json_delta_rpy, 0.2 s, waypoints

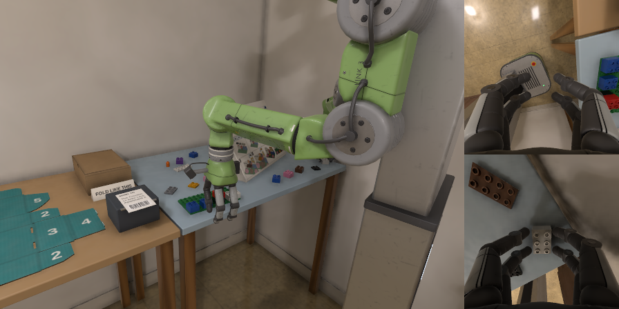R 314 -583 23, 0 0 -100, -71 -71 0, 36, tips 19 -26 146, 18 26 147, -18 26 146, -18 -26 147. L 253 195 88, 0 0 -100, 91 -41 0, 36, tips 19 26 147, 18 -26 146, -18 -26 146, -18 26 147. Base. Camera -177 641 467, 62 -71 -34, -74 -67 3

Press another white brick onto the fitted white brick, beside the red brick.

{"right": {"position": {"x": -0.4, "y": 0.9, "z": -0.5}, "grip": 0.23, "thumb": {"thumb_x": 0.0, "thumb_y": 3.9, "thumb_z": 0.0}, "index": {"index_x": 0.0, "index_y": -4.9, "index_z": 0.0}, "middle": {"middle_x": 0.0, "middle_y": -3.9, "middle_z": 0.0}, "ring": {"ring_x": 0.0, "ring_y": 4.9, "ring_z": 0.0}}, "left": {"position": {"x": -0.1, "y": 0.0, "z": 0.0}, "grip": 0.29, "thumb": {"thumb_x": 0.0, "thumb_y": -0.2, "thumb_z": 0.0}, "index": {"index_x": 0.0, "index_y": -0.1, "index_z": 0.0}, "middle": {"middle_x": 0.0, "middle_y": -0.3, "middle_z": 0.8}, "ring": {"ring_x": 0.0, "ring_y": -0.1, "ring_z": 0.1}}, "base": {"forward": 0.1, "left": -0.1, "turn_left": 0.0}}
